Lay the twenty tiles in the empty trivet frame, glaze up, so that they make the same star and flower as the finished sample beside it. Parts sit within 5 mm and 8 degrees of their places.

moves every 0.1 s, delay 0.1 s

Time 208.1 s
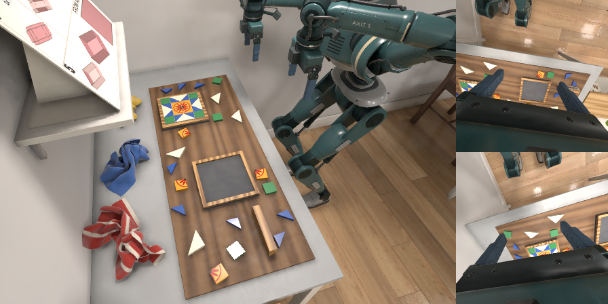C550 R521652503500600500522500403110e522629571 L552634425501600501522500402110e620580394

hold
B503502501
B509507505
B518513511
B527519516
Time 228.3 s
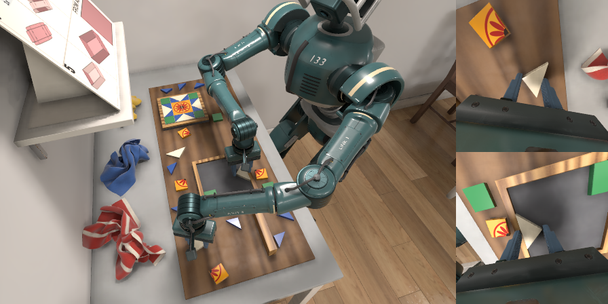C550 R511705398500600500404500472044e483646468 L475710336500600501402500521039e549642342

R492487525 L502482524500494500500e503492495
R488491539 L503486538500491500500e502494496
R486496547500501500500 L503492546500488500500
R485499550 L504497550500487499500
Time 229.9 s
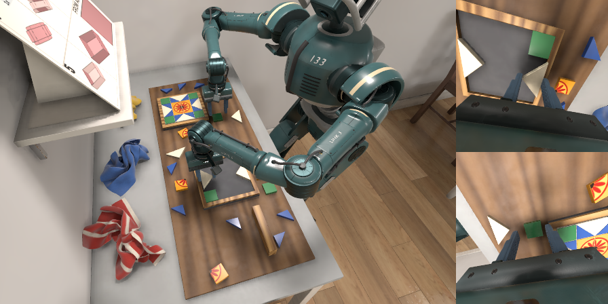C550 R487702471500600498403500475053e485639548 L480702390501600501404501472039e542641348

L500500500
R500501501
R500500500
hold
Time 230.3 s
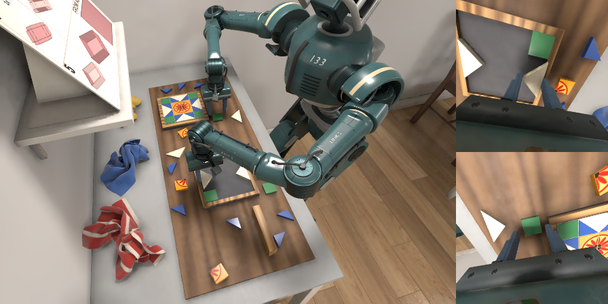C550 R487704473500600499403500475053e485640548 L480702390501600501404501472039e542641348

R500504499500501500500 L500501500
R500512499500501499500 L500503499499501500500
R501515499 L500506499
R501512500 L500509499
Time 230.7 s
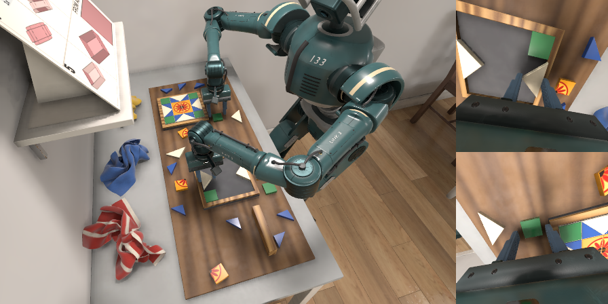C550 R487708472502600499403501476053e485641548 L480703390501600500404501473039e542642348

R500507500500501500480 L500509499
R500503500 L499506499
L499504499
R500500500
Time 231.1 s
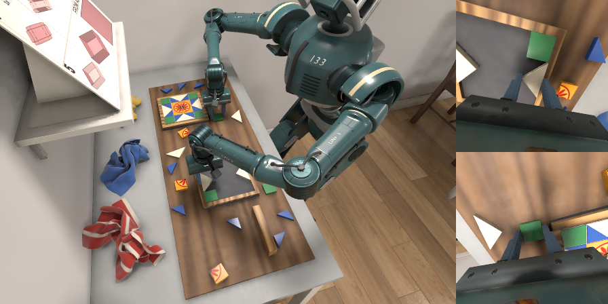C550 R487710472502600499403501477040e485642547 L480706390501600500404501473039e542643349

L500501500
hold
hold
R500500500500500500490
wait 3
L500500500500500500514
L500500500500500500505
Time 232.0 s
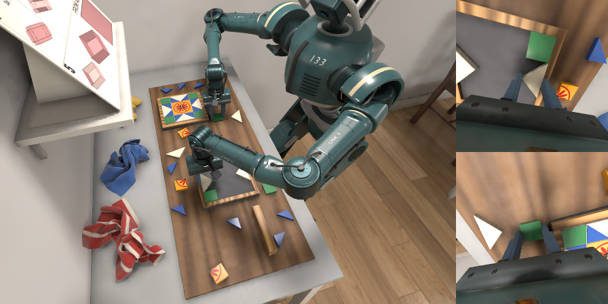C550 R487710472502600499403501477040e485642547 L480707390501600500404501473043e542643349

hold
hold
hold
hold
hold
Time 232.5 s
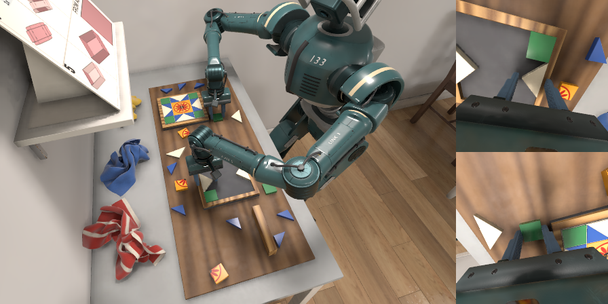C550 R487710472502600499403501477040e485642547 L480707390501600500404501473052e542643349

hold
R500496500 L500497500
R500490500 L500490500
R502485492e494493492 L495488495500495500496
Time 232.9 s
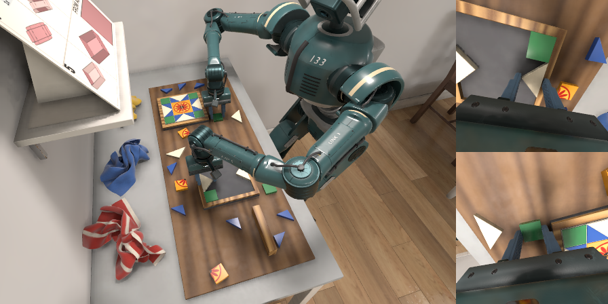C550 R487709472502600499403501477040e485641548 L480706390501600500404501473044e542643348

R506483478500499500500 L487493485500488500500
R510486465 L480498477500480500500
R513493457501499500500 L476500473500474500500
R514498453500499500500 L475500473500471500500
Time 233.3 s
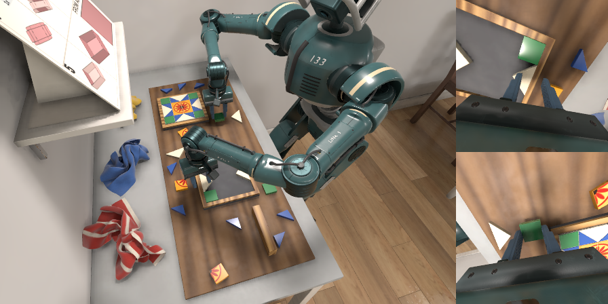C550 R490702461501600499403501476040e477642533 L473703382501600500412501452040e540642351

R514499452499498501500 L476500472500471500500e491496511
R514499453 L477501473500472500500
R514500453500499500500 L479503476500475501500
R514500453500499500500 L484505481499480501500
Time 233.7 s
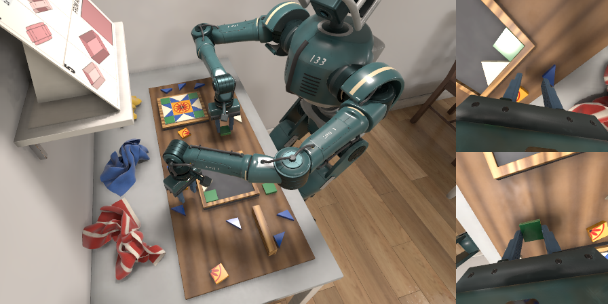C550 R497702441501600500403501474040e473645509 L463703370501600502441502419040e535641357

R515500453499498500500 L490506488499487500500
R514499455 L495504495500493500500
R512499459 L498502498500497500500
R510499467500499500500
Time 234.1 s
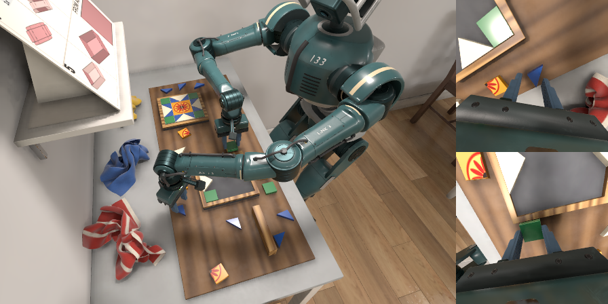C550 R504702421501600500404501472040e475646488 L459705366501600502456502410040e533642360

R507500478
R503500488
hold
hold
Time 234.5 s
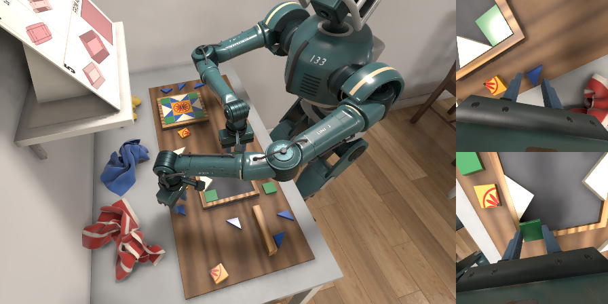C550 R506702412501600500404501471040e477646482 L459705366501600501456502410040e533642360

hold
hold
R500501500 L499507500500500501500
R500503501 L499513500500501501500
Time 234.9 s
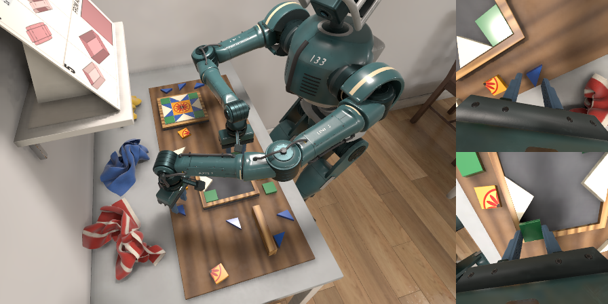C550 R506702412501600500404501471040e477646482 L458706366501600501456501410040e533642360

R500507501 L500513500
R501510501 L500508500500500500480
R501509502 L500504500
R501505502
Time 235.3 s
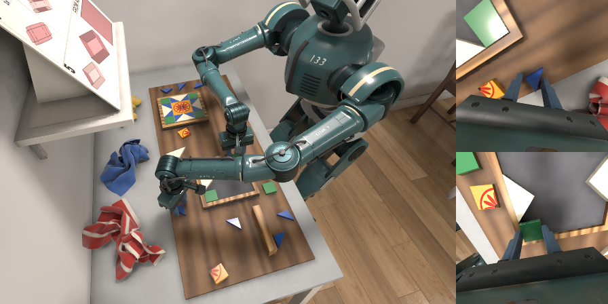C550 R506706413501600500404501471040e477648483 L458711366501600501456501410030e532644361

R501502501
R501501500
R500501500
hold
L500500500500500500490
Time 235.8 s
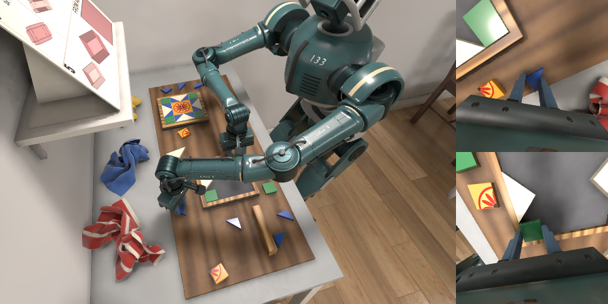C550 R507706413501600500404501471040e477649483 L458711366500600501456501410027e532644361

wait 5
R500500500500500500514
R500500500500500500505
hold
hold
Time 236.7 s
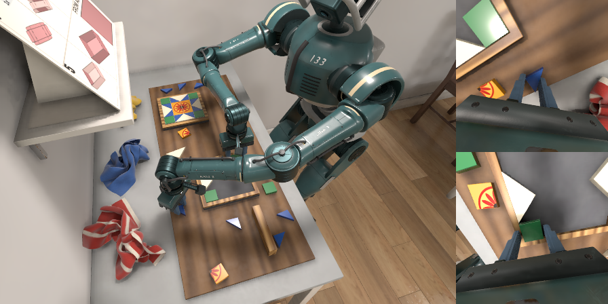C550 R507706413501600500404501471045e477649483 L458711366501600501456501410027e532644361

R500499500 L500499500
R500493500 L500494500
R500486504500501500508 L500487500500502500500
R497486519500502500500 L505485504500510500500
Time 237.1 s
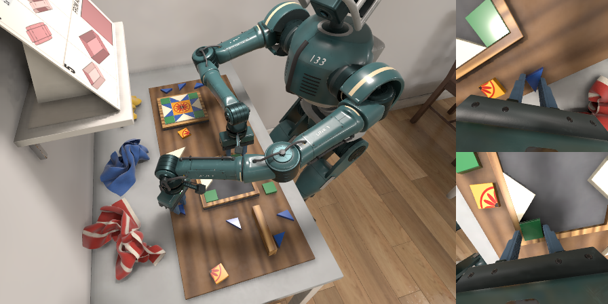C550 R507703414501600500404501472048e477647483 L458708365500600501455501411027e533643361

R494490536500503500500 L511486508500520500500
R492494547500505500500 L516490511500529500500e511493481
R491497551500506500500 L519494513500535500500
R491500553500506500500e498494555 L521497514500537499500
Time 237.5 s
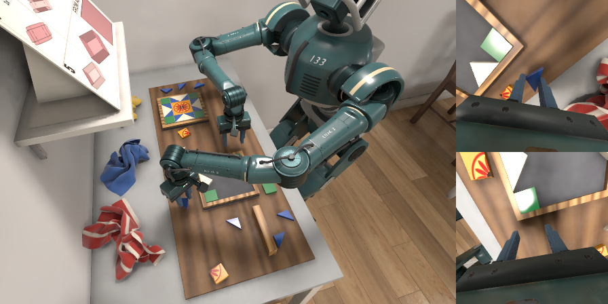C550 R503700432501600499402501478053e473646502 L465703370500600501423500437027e538641353

R491501554500506500500 L521498515500537499500
R488501553500506500500 L521499515500537500500
R486501552501506500500 L522499514500536500500
R481500550501506500500 L522499514500536499500
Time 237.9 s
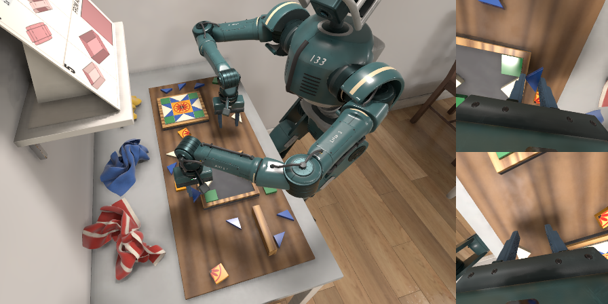C550 R498700456501600499401500488053e476643529 L474702377500600500401500488027e543641347

R477500549501506500500 L521500514500536499500
R477500549501506500500 L519500514501533499500e508497492
R480500549500506500500 L517500512501529499500e507496493
R483500551500506500500 L512499508500521500500
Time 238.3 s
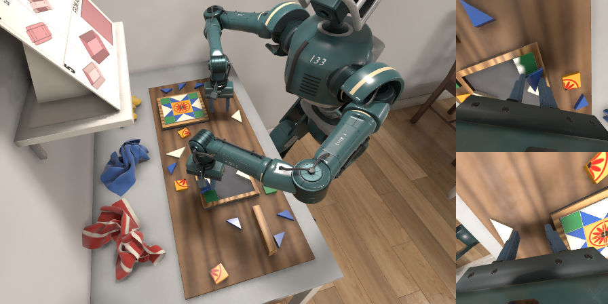C550 R488700477500600498400500497053e488638553 L483702383501600501408500538027e547640343

R486500553500506500500 L507499505500513500500
R490500553501506499500 L503500502500506500500
R492500553501506499500 L501500501
R495500553500506500500
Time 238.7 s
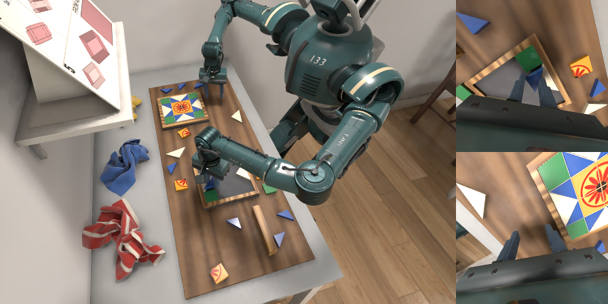C550 R482700500501600499400501506053e507631571 L485702384500600500413500549027e548640343

R499500554500506500500
R503500554500506500500
R506500553500505500500e550486516
R508504548501505500500e542490510
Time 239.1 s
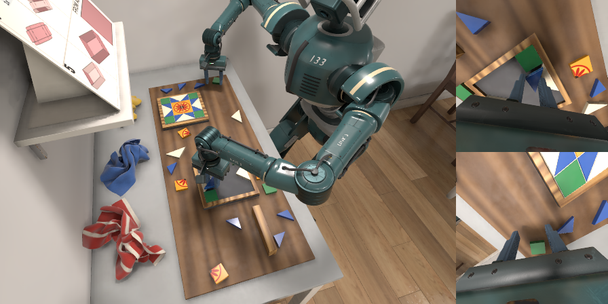C550 R483700524501600498401501515053e529624580 L485702384500600500413500549027e548640343

R507508540501505500500e532491506
R504511527500504500500
R501511514500502500500
R499507505
